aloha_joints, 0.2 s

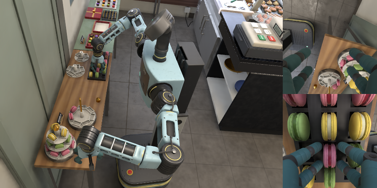R joints 35 93 -65 115 -101 62 35, 341 -422 33, 0 0 -100, -98 18 0, 25, tips 18 -21 131, 19 21 131, -19 20 131, -19 -20 131. L joints 108 86 -99 109 -76 92 30, 411 373 241, 2 -20 -98, 99 11 0, 63, tips 19 40 131, 19 -40 131, -19 -40 131, -19 40 131. Torso joints 693. Base. Camera 378 896 1203, -19 -66 -73, -98 16 11
[1.888, 1.503, -1.726, 1.895, -1.319, 1.612, 0.526, 0.57, 0.019, 0.040, 0.131, 0.019, -0.040, 0.131, -0.019, -0.040, 0.131, -0.019, 0.040, 0.131, 0.612, 1.628, -1.126, 2.008, -1.757, 1.083, 0.617, 0.22, 0.018, -0.021, 0.131, 0.019, 0.021, 0.131, -0.019, 0.020, 0.131, -0.019, -0.020, 0.131, 0.693, 0.000, 0.000, 0.000]

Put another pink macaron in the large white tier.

[1.888, 1.503, -1.726, 1.895, -1.319, 1.612, 0.526, 0.57, 0.019, 0.040, 0.131, 0.019, -0.040, 0.131, -0.019, -0.040, 0.131, -0.019, 0.040, 0.131, 0.612, 1.630, -1.126, 2.010, -1.756, 1.083, 0.617, 0.14, 0.018, -0.016, 0.131, 0.019, 0.016, 0.131, -0.019, 0.015, 0.131, -0.019, -0.015, 0.131, 0.693, 0.000, 0.000, 0.000]
